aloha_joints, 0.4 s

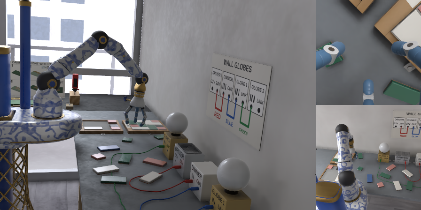R joints -21 45 -7 90 6 51 -2, 530 141 83, -10 -2 -99, 97 23 -10, 75, tips 0 -45 147, 39 22 147, -39 23 147. Torso joints 581. Base. Camera 114 -1829 638, 26 94 -22, 97 -25 8
[-0.368, 0.779, -0.115, 1.579, 0.109, 0.893, -0.027, 0.52, 0.000, -0.045, 0.147, 0.039, 0.022, 0.147, -0.039, 0.023, 0.147, 0.581, 0.000, 0.000, 0.000]

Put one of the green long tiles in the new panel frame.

[-0.224, 1.064, -0.085, 1.065, 0.078, 1.067, -0.209, 0.52, 0.000, -0.046, 0.147, 0.039, 0.022, 0.147, -0.039, 0.023, 0.146, 0.581, 0.000, 0.000, 0.000]
